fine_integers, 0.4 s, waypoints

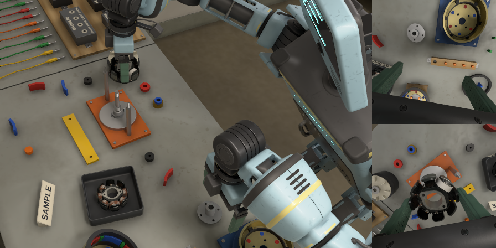R 545 -349 225, 0 0 -100, 29 96 -1, 82. L 487 112 217, 1 -1 -100, 0 100 -1, 110. Base. Camera 810 479 1029, -32 -56 -76, -91 40 9
54481,-34880,22537,-4550,-31048,78,8214,48651,11163,21734,-8,31354,-80,11000,0,0,0

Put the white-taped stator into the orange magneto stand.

56460,-36193,19814,-10240,-29709,153,6716,48644,11191,21769,-7,31347,-94,11000,-2,1,1
